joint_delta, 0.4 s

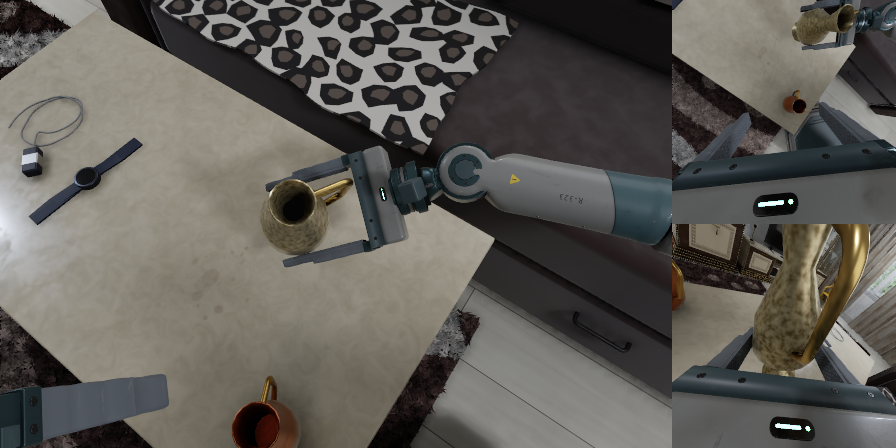R joints 64 7 -83 69 -54 28 -90, 659 261 621, 5 95 -32, 93 8 37, 100. L joints 16 95 7 126 112 -87 40, 414 426 836, 18 -26 -95, 0 -97 26, 128. Torso joints 424. Camera 350 226 1206, 45 -6 -89, -17 -99 -2

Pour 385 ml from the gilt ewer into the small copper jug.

R498482438572412358485490 L480266645523422385548500
